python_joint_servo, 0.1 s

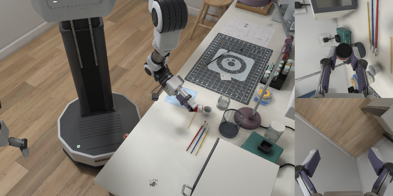R joints 117 0 68 0 -49 0, 680 -248 277, 0 0 -100, 0 100 0, 96. L joints 93 4 118 26 91 95, 514 373 138, 78 50 -38, -38 -10 -92, 29. Torso joints 770. Camera 1133 33 941, -65 17 -74, 24 97 1
right.servo_j([2.050, -0.001, 1.187, -0.001, -0.860, 0.001])
right.gripper.move(0.096)
left.servo_j([1.616, 0.066, 2.064, 0.459, 1.584, 1.657])
left.gripper.move(0.029)
torso.move(0.770)

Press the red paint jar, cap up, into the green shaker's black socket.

left.servo_j([1.640, 0.064, 2.014, 0.520, 1.519, 1.784])
left.gripper.move(0.000)
